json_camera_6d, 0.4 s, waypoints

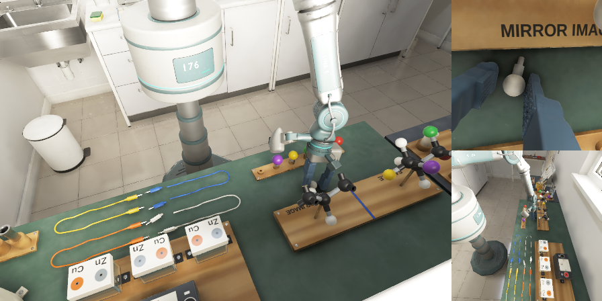R 257 108 797, -4 83 56, -100 -2 -5, 36. Base. Camera 683, -4 -68 -73
{"arm": {"position": [0.257, 0.108, 0.797], "rotation": [0.029, 0.564, -0.826, -0.999, -0.019, -0.048], "gripper": 0.036}, "base": [0.000, 0.000, 0.000]}

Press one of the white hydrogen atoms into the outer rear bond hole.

{"arm": {"position": [0.260, 0.108, 0.797], "rotation": [0.030, 0.562, -0.827, -0.999, -0.016, -0.047], "gripper": 0.000}, "base": [0.000, 0.000, 0.000]}
